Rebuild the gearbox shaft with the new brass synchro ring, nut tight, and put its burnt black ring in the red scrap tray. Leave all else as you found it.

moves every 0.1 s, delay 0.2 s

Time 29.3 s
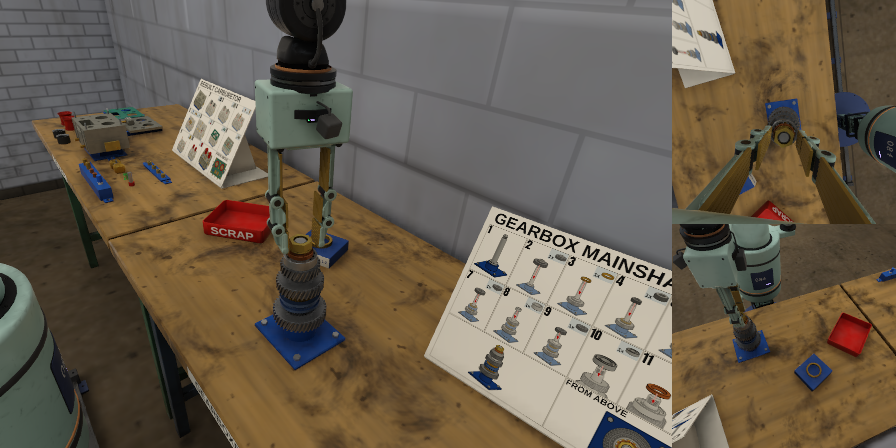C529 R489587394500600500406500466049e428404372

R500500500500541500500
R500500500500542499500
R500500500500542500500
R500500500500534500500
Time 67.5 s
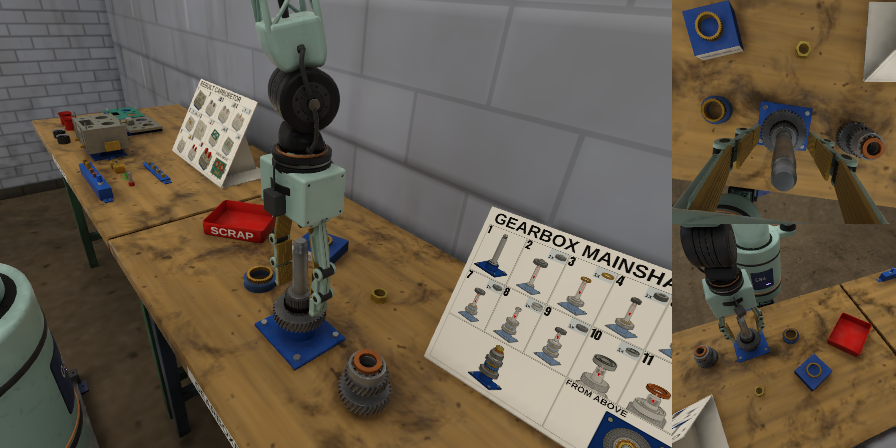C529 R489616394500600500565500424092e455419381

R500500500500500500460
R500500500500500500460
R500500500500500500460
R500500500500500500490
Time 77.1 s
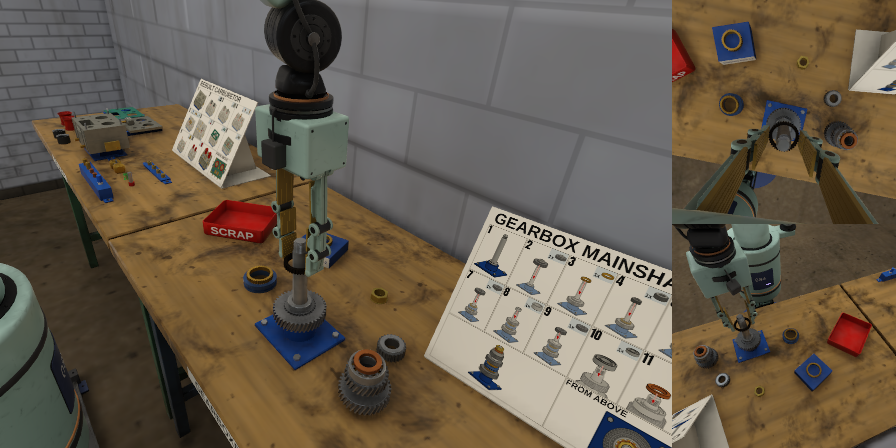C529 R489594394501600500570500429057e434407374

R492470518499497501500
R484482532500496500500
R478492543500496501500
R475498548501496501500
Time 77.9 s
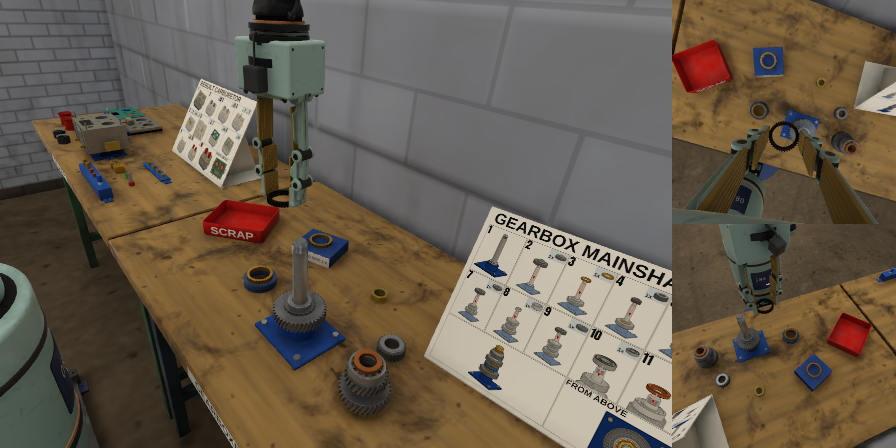C529 R478576416502600498577497436057e413400378

R474501550503497502500
R474501550503497502500
R474500550502496502500
R474500549502496502500
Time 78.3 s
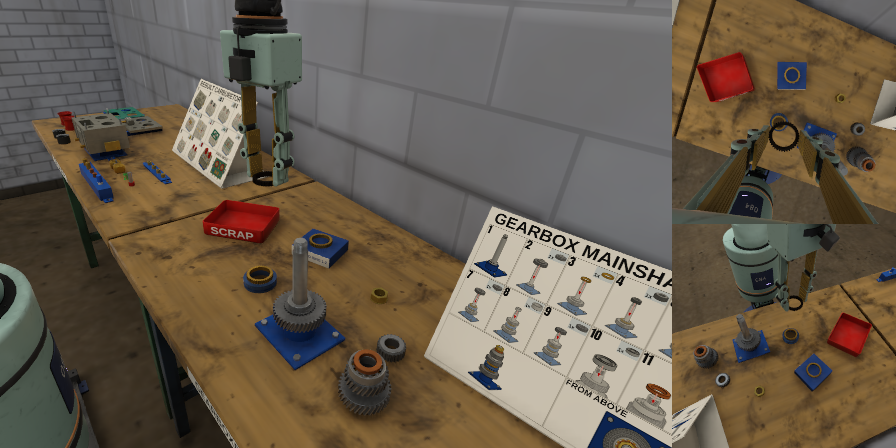C529 R468576437502600498580497440057e410401387

R474502550503496502500
R474502550503497502500
R474502551502497501500
R474504550502496501500
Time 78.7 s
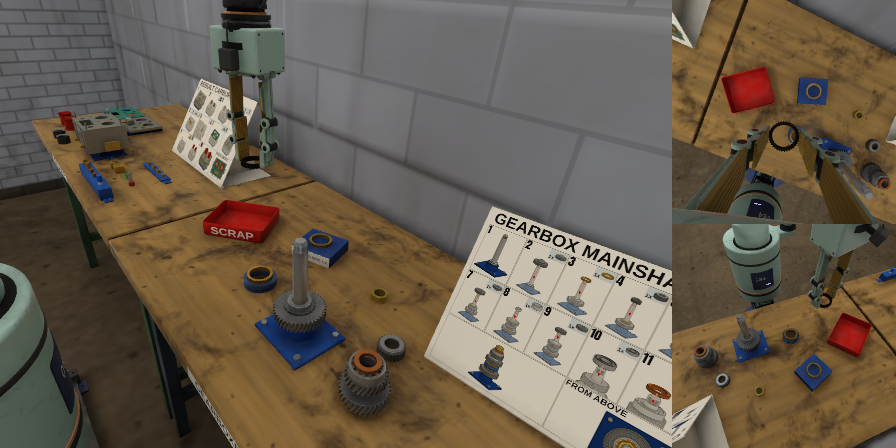C529 R458576458501600498583498445057e407403398

R475512548502496502500
R477522544502497502500
R482535537502497501500
R486545527502496501500
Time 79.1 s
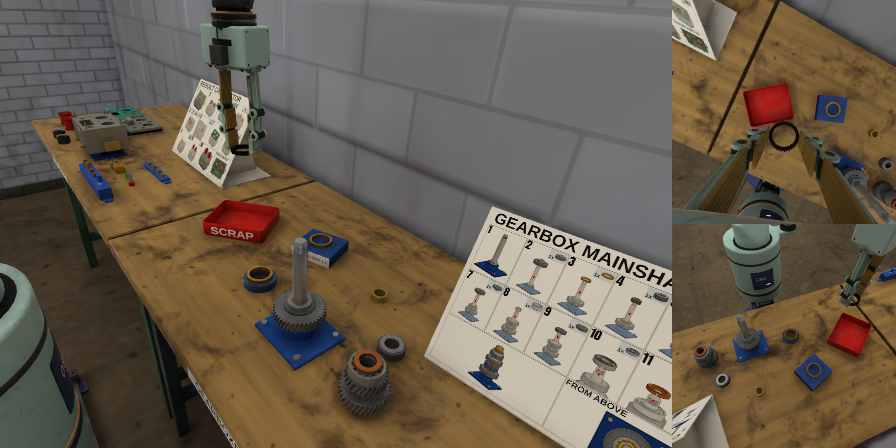C529 R448577479501600498586498449057e405407411

R491551517503496501500
R495554509503497501500
R498555503503497500500
R500555501502497500500
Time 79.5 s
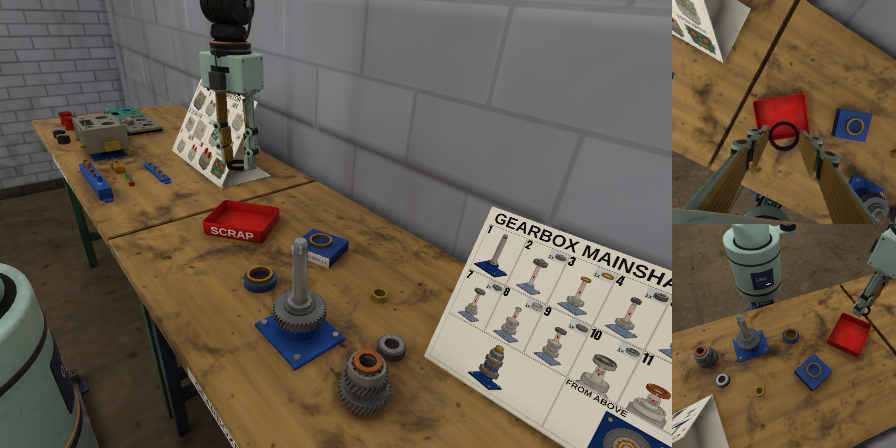C529 R442594491500600498589499454057e409417428

R500547500501496500500
R500535499501496500500
R499521499
R500510500
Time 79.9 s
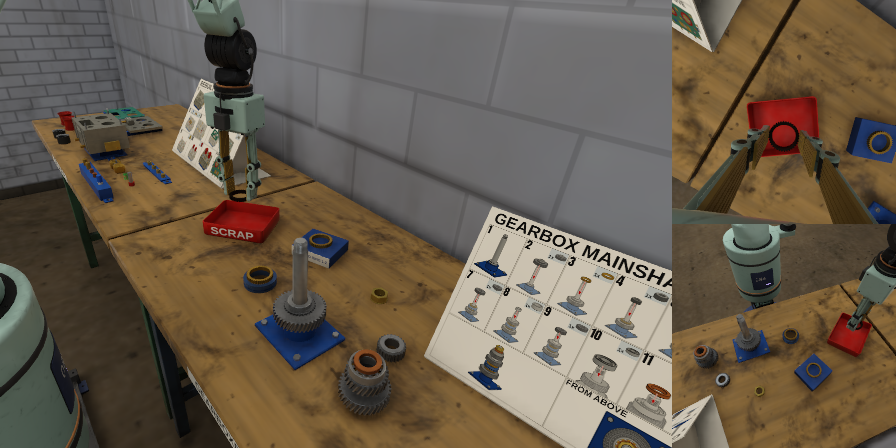C529 R442616492500600499591500458057e416428442

hold
hold
hold
R500507500
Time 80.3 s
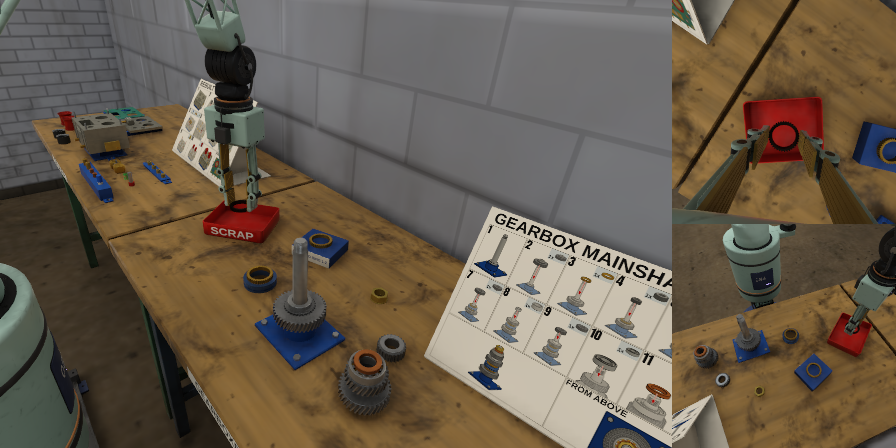C529 R441622492500600500592500460057e418431445

R500515500
R500523500
R500526499
R500523500
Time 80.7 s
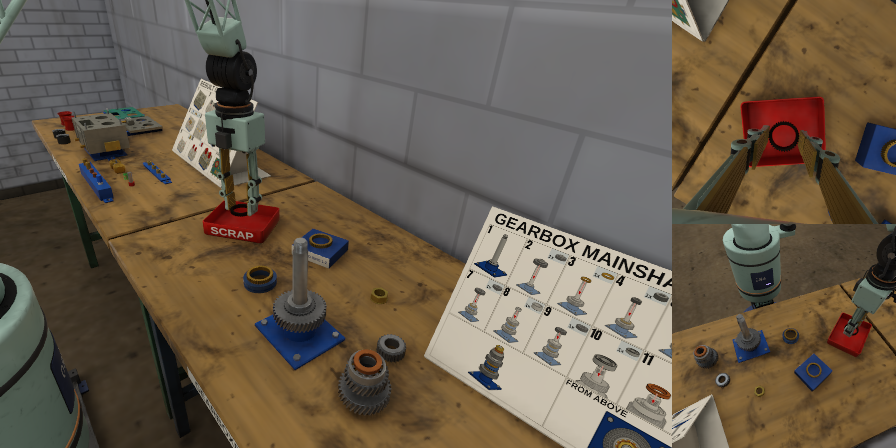C529 R441626492500600500592500460057e419433447

R500517500
R500510500
R500508500
hold
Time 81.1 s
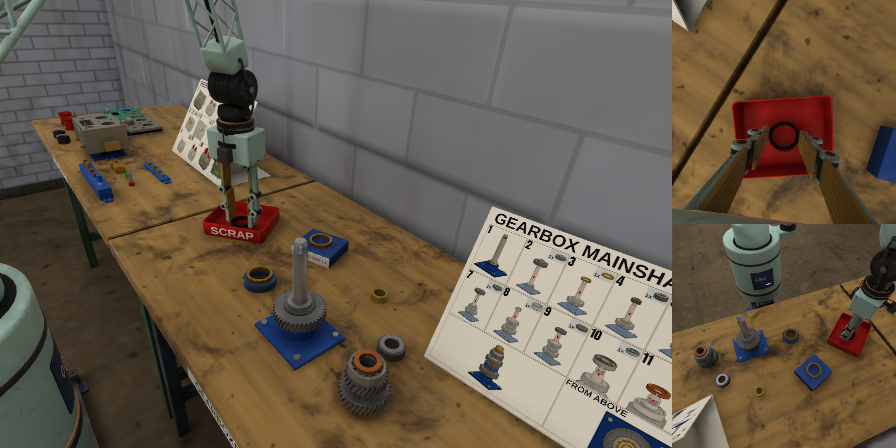C529 R441635492500600500592500460057e422440453

hold
R500501500
hold
R500501500500500500527
hold
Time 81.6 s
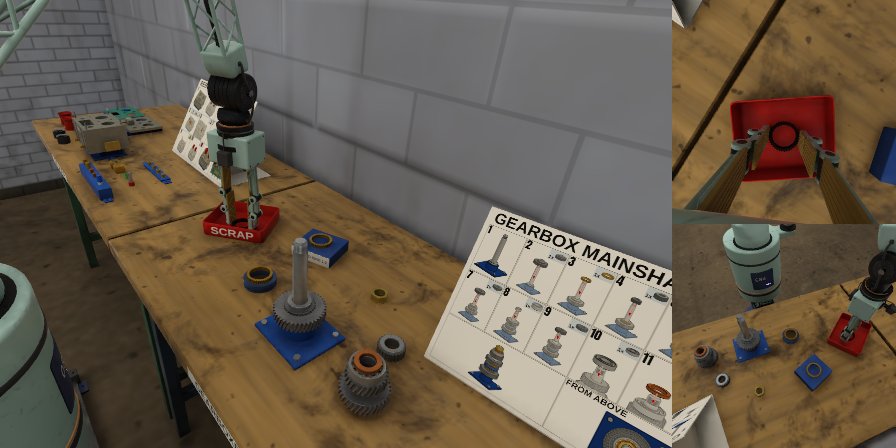C529 R441636492500600500592500460057e422441454

hold
hold
hold
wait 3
R500498500
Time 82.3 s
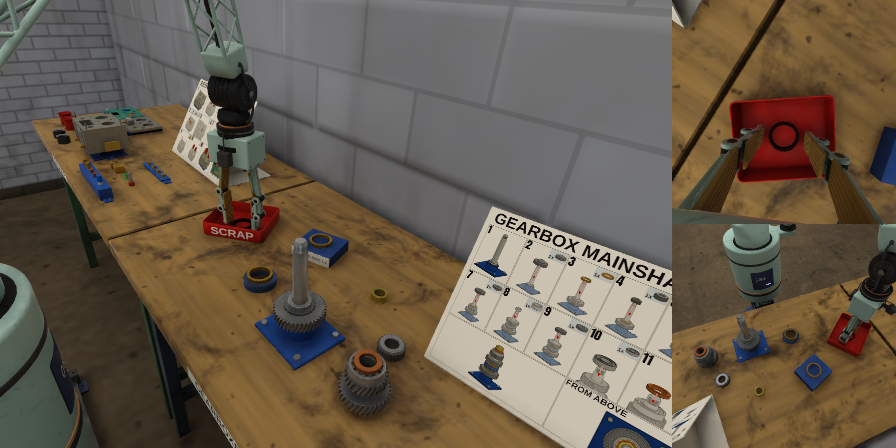C529 R441637492500600500592500460084e423442455

R500490500500503500500
R501481499500506500500
R503474498500507500500
R508472496500508500500
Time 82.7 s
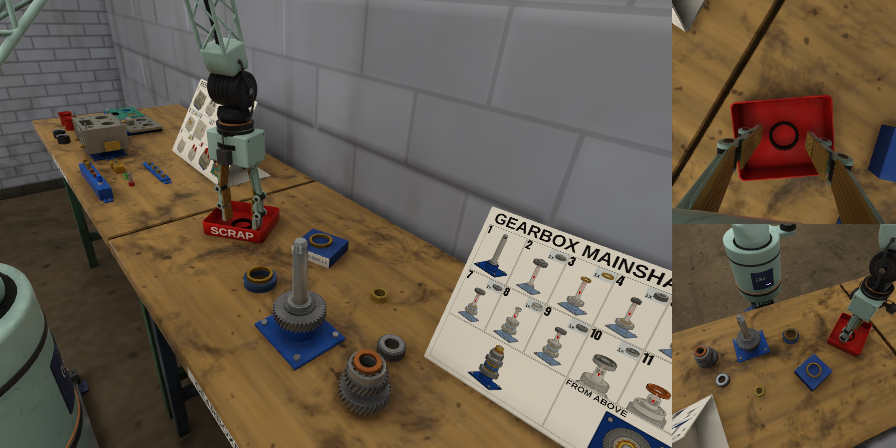C529 R441634492500600500591500458085e422440454

R522479491499508500500
R536487484499508500500
R546495480499508501500
R548497478500508500500
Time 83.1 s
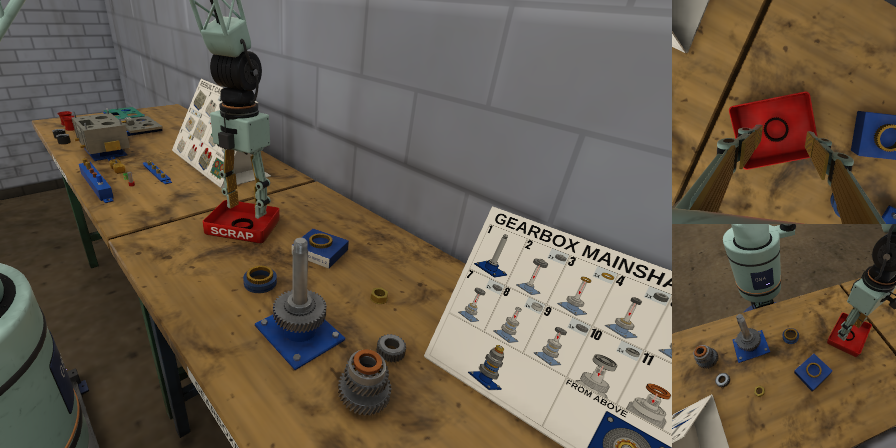C529 R447624489501600500585500448085e421433446

R550499479500508499500
R549500478499508499500
R549500477499508499500
R549500478499507499500
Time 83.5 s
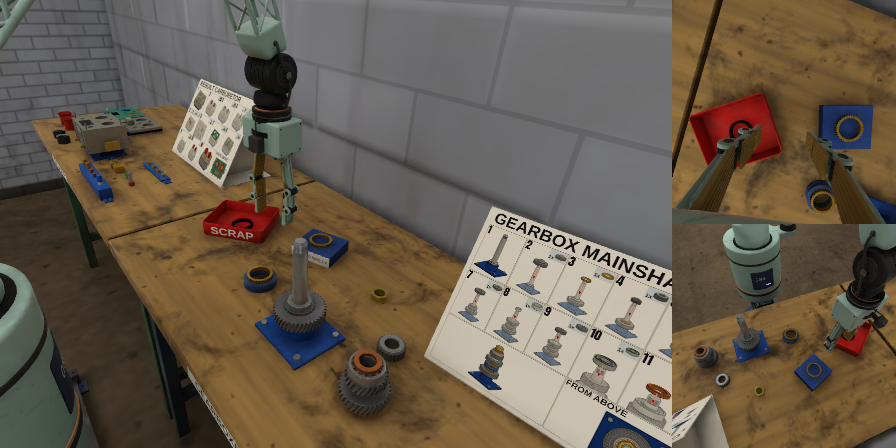C529 R468623479499600501578501438085e434433437

R549501479499507498500
R546501480499508498500
R536501483499508498500
R526500488499507498500
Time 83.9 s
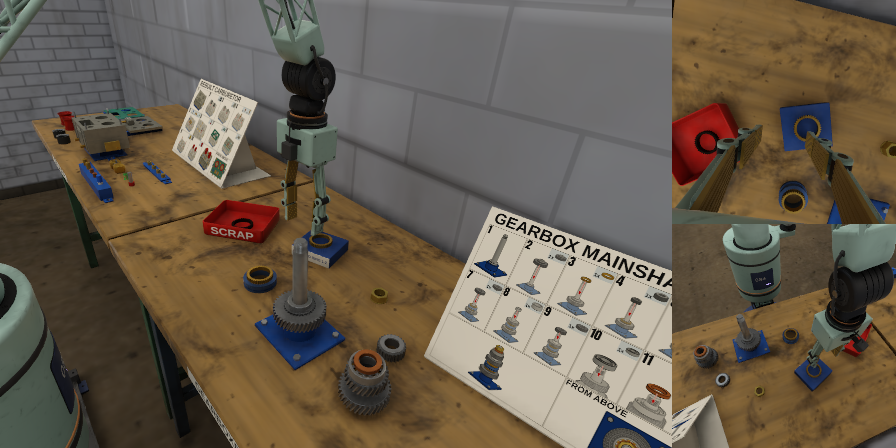C529 R488623470499600501571501430085e446435429

R513500495499505498500
hold
hold
hold
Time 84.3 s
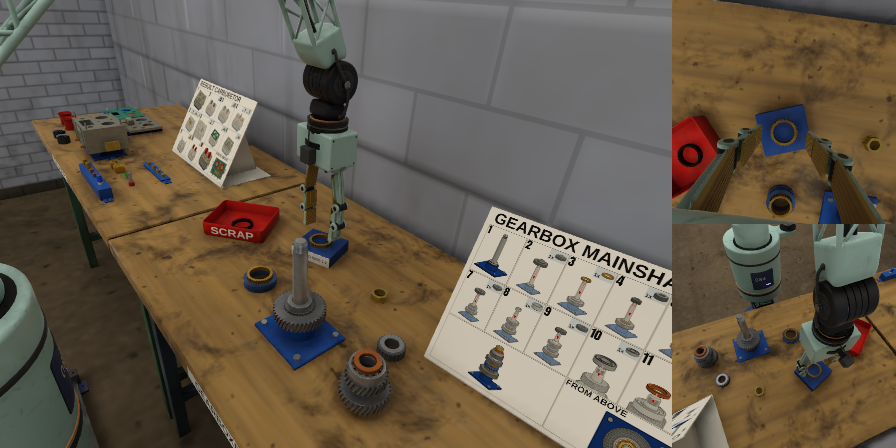C529 R497623465499600500564501423085e453436425

R500508500
R499515500
R500519500
R500515500
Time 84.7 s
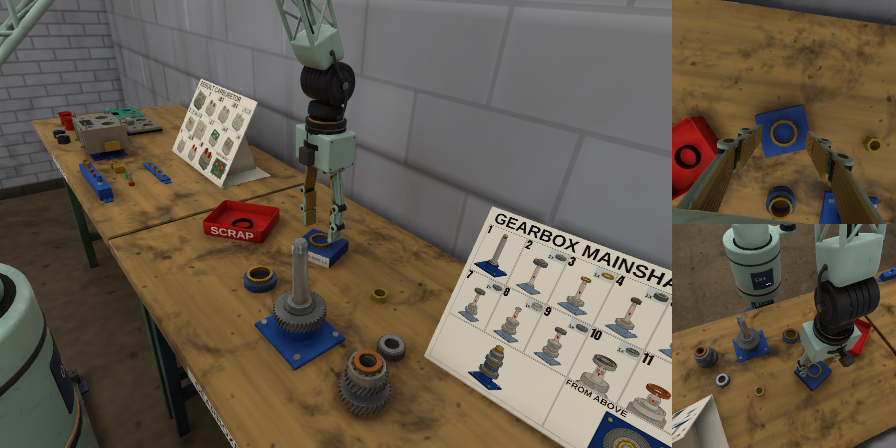C529 R497625465500600500564500424085e453437426

R500508500
hold
hold
hold
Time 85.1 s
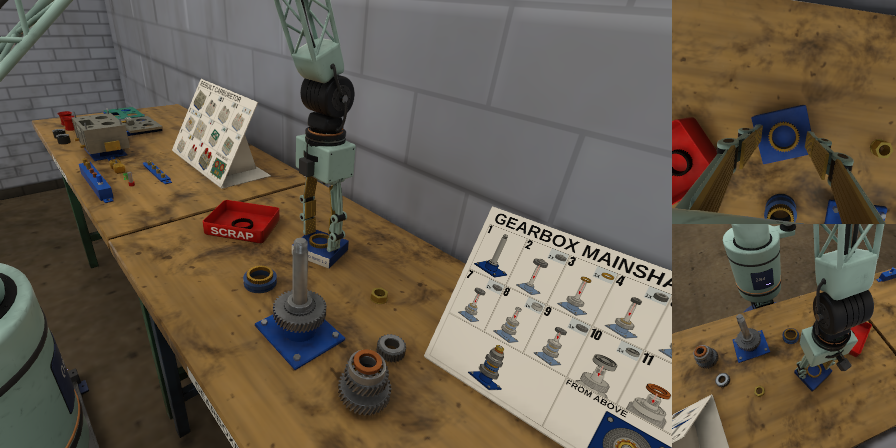C529 R496630466500600500564500424085e456441429

R500500500500500500460
R500500500500500500460
R500500500500500500460
hold
R500500500500500500460
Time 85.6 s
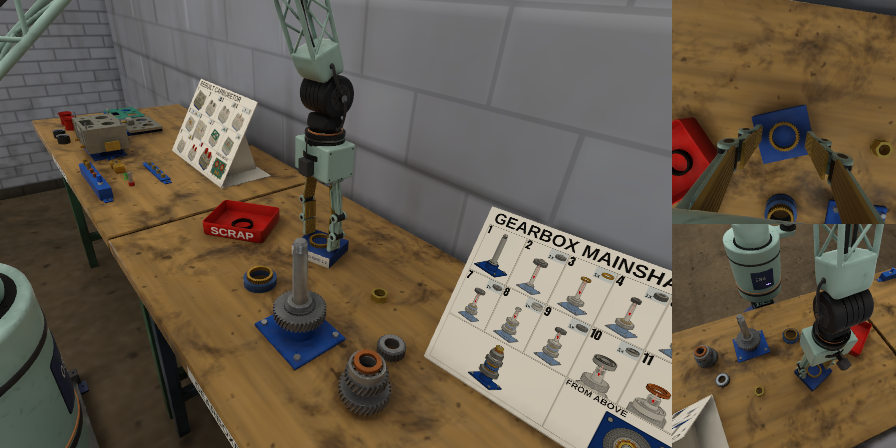C529 R496630466500600500565500424079e456441429

R500500500500500500460
R500498500500500500490
R500490500500500500490
R500479500500500500490
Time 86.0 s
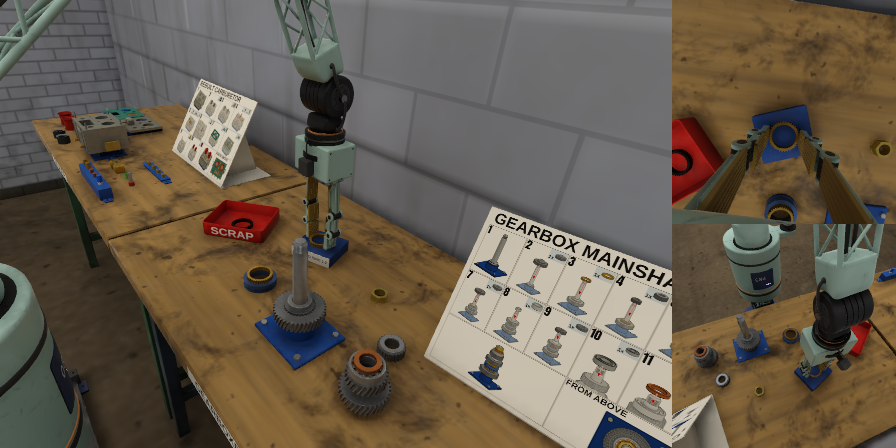C529 R496630466500600500565500424057e456441429

R500463500
R500452500
R500446499
R500445498
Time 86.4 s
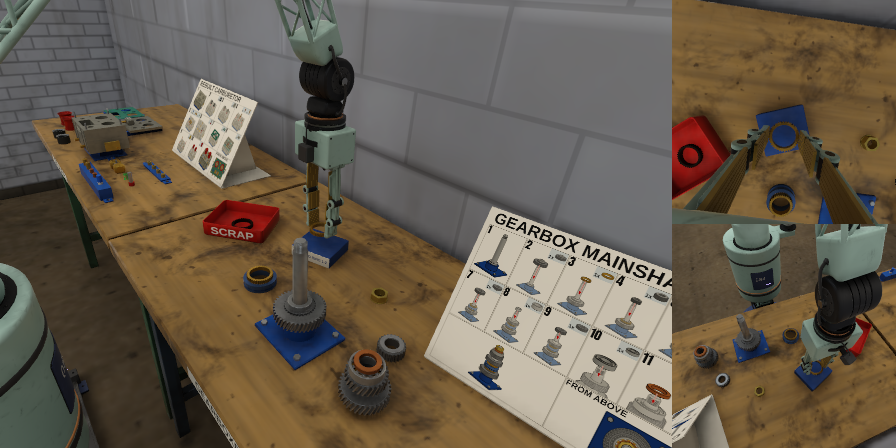C529 R496619466501600500565500424057e451435425

R500445495
R499446490
R499451480
R498457469
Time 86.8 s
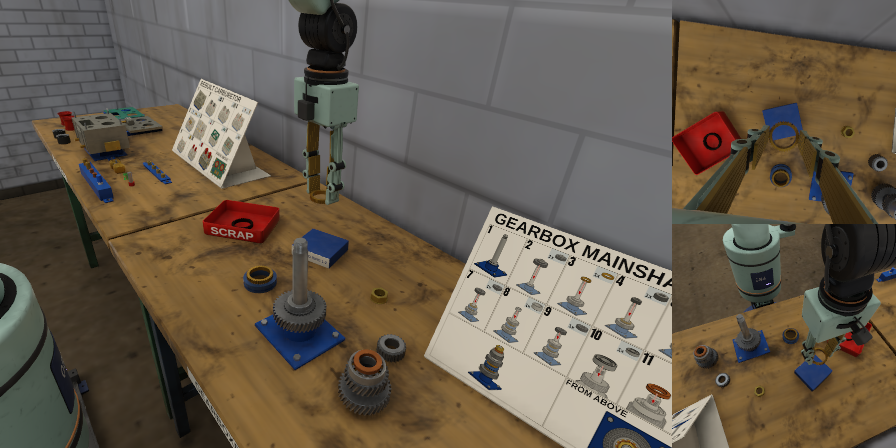C529 R496596464501600500564500424057e440422414

R497469458
R496481450
R496492445499500501500
R496497443
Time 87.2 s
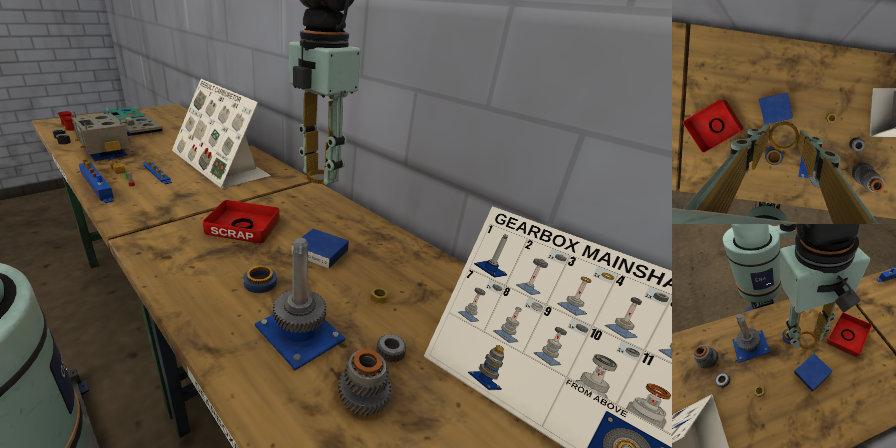C529 R495580450501600501565500424057e430412400

R496500443
R495500444
R495500444
R496500444
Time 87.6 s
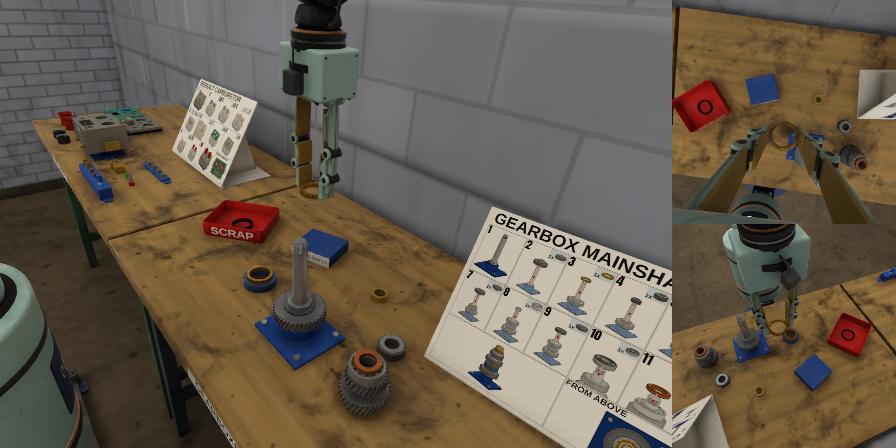C529 R492578427500600502565502424057e426406386

R495501445
R496502448
R497505460
R498508474
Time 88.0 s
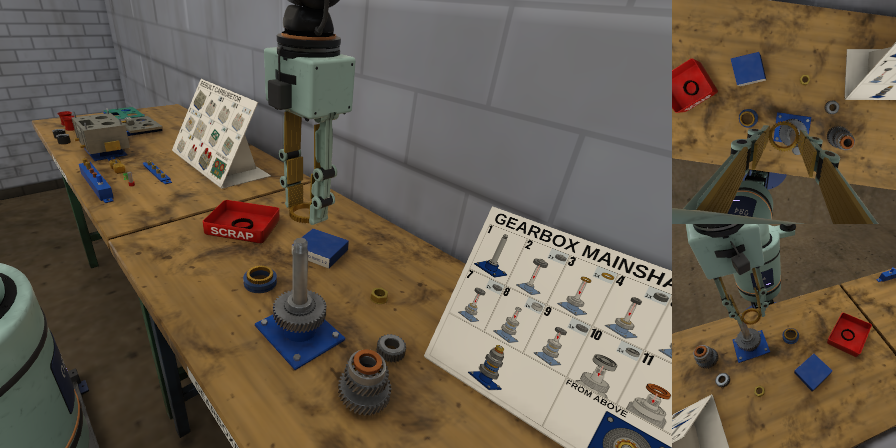C529 R490578404500600503565502424057e422402374

R499507487
hold
hold
hold
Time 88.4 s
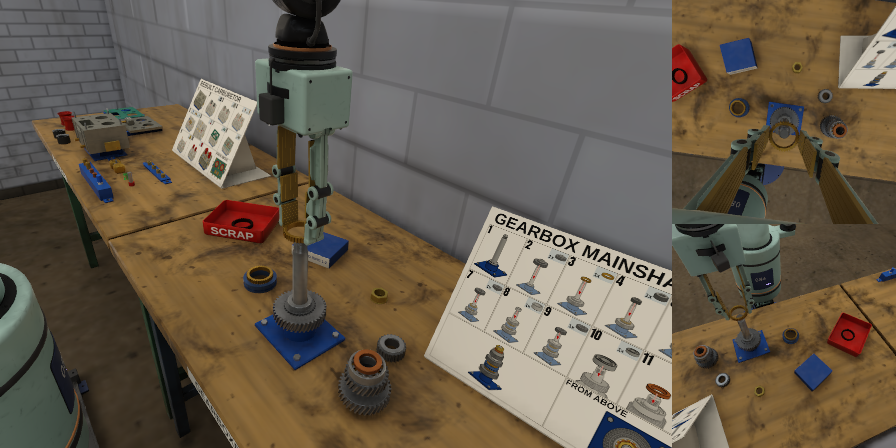C529 R489581394500600501565501424057e423401369

R500508500
R500519500
R501533500
R500541500
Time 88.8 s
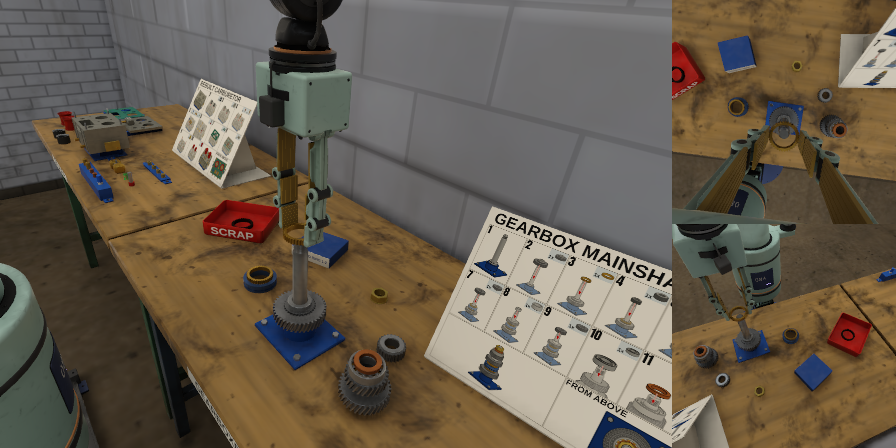C529 R489583394500600500565500424057e424402370

R500547500
R500548500
R500544500
R499537500
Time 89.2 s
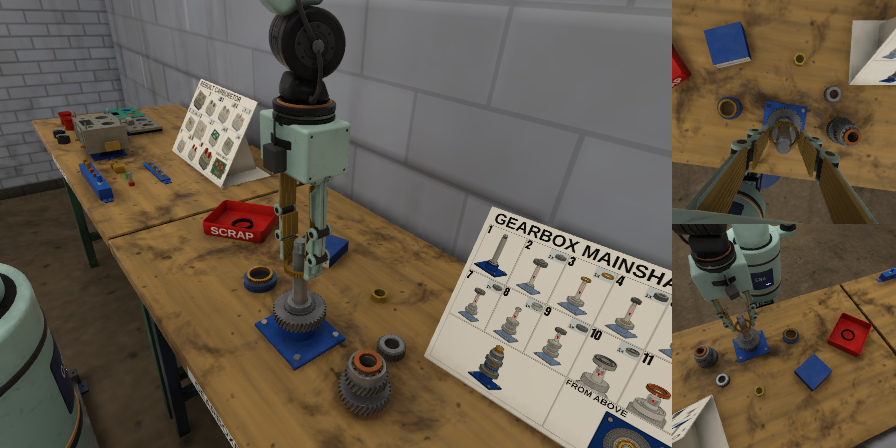C529 R489601394499600500565500424057e439409375

R499526499
R500517499
R499512500
R500510500
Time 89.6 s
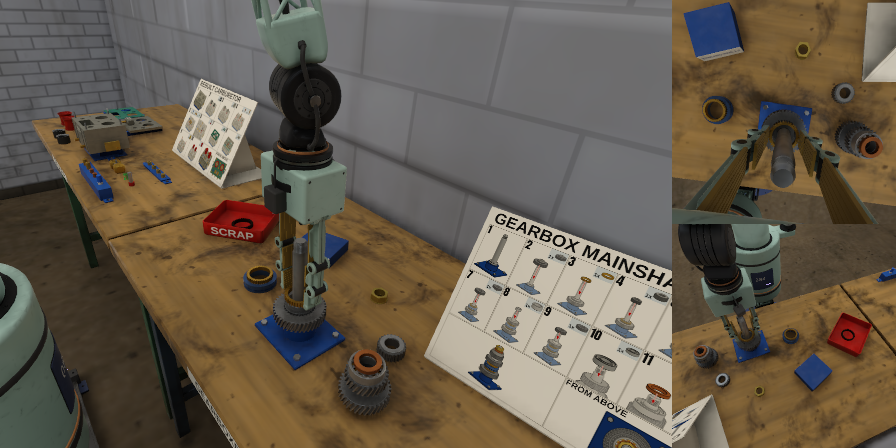C529 R489615394500600500565500424057e453418381

R500506500
R500502500
hold
hold
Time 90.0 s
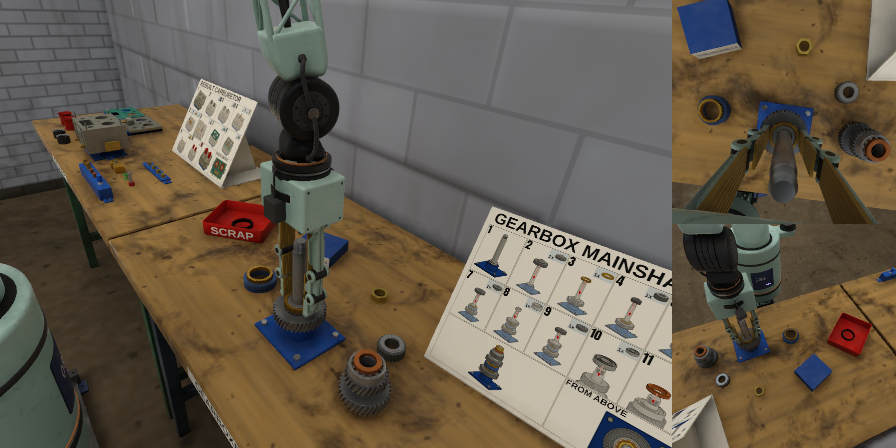C529 R489619394500600500565500424057e457421382

R500501500500500500522
hold
hold
hold
